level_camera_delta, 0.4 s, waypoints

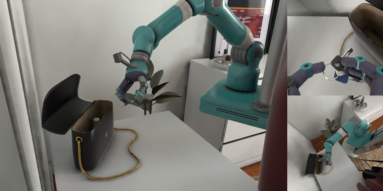R -34 267 593, -20 66 -72, -69 42 58, 28, tips 0 -22 109, 10 15 107, -10 27 110. Camera 449, 1 39 92, 100 -3 0

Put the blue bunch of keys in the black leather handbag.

R444494505500533488485t500509496i500499500m500487495
